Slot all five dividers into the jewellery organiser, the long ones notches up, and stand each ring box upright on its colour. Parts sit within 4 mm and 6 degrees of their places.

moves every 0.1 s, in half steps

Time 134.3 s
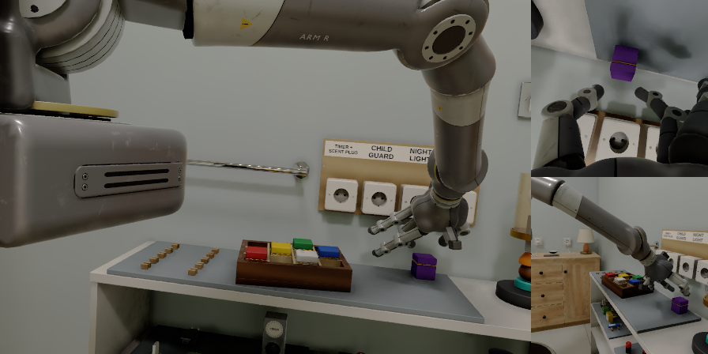C506 R602558494515569571401514507054t500461675i530624657m500537678r470625657e543465372

R505524519487500513500
R503526512485500516500
R503526505483502516500
R503522503484502512500
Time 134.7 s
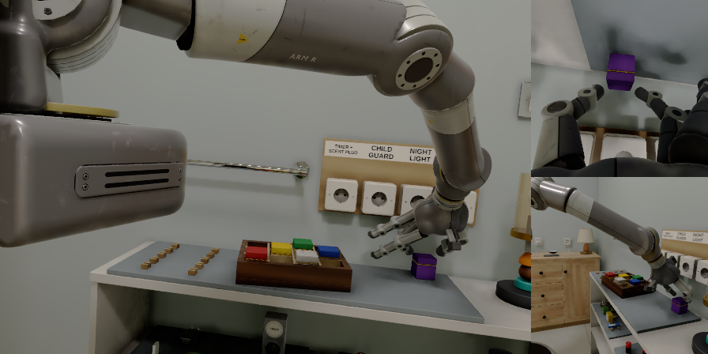C506 R603564497507578563400504506054t500461675i530624657m500538678r470625657e539473384

R500516502490500509500t500503500m500496500
R498510500t500504500
R500504500498500500500m500496500
Rt500504500m500496500
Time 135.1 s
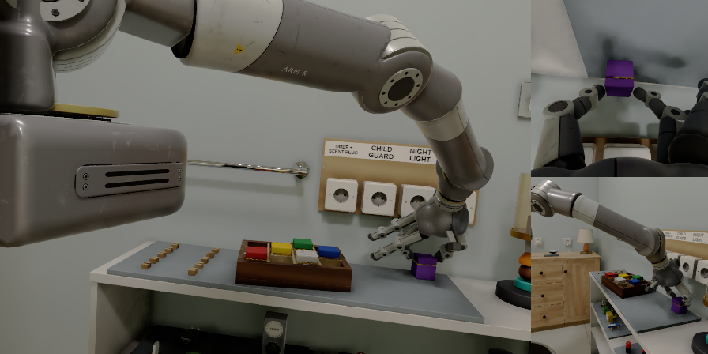C506 R603566497503581559400500506047t500464675i530624657m500534678r470625657e537477389

Rt500504500m500496500
Rm500496500
Rt500501500m500498500
Rt500505499i500499502m500490498r500497502
Rt500511498i500496504m500482495r500493506
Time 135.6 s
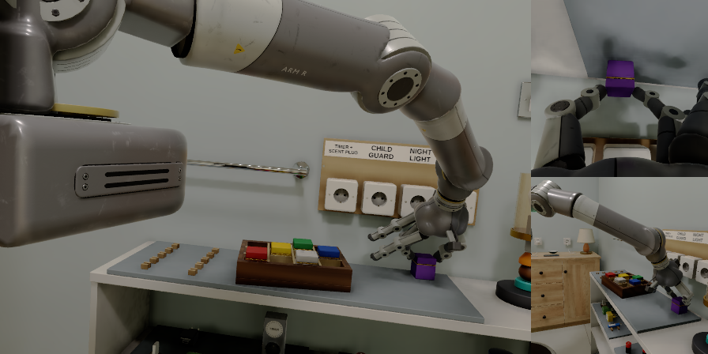C506 R603566497504581559400500506043t500466676i530625657m500532678r470624658e537477389

Rt500513497i500493506m500480494r500492507
Rt500515496i500491507m500480493r500492506
Ri500490507m500479494r500492506
Ri500494504r500492506
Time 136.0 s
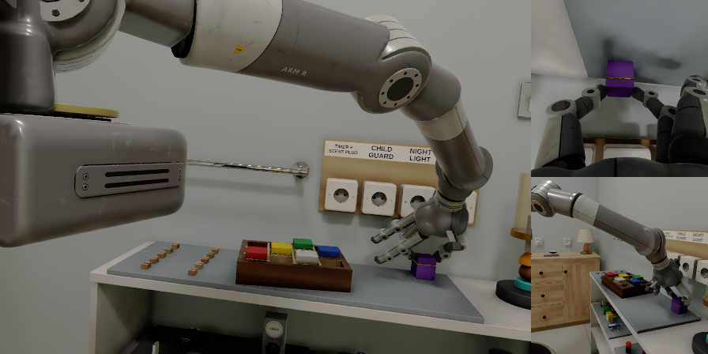C506 R603566497504581559400500506040t500467675i530611668m500530678r470614666e537477389

Rr500492505
R500498500502500500500i500502499r500492505
R500490498507500494500r500496503
R500478498510500489500r500495503
